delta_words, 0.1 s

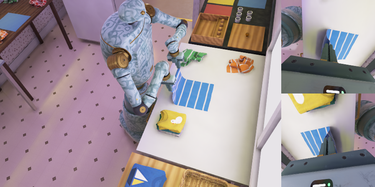R 51 1318 1039, 22 97 -9, -90 24 36, 3. L 126 1318 1244, 22 97 -9, 91 -24 -35, 2. Base. Camera 2279, -9 79 61, 99 11 0

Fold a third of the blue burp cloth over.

R left 7 down 18 away 4 tipaway 1 tipleft 3 open 3 L left 7 down 18 away 4 tipaway 1 tipleft 3 open 2 B500500500
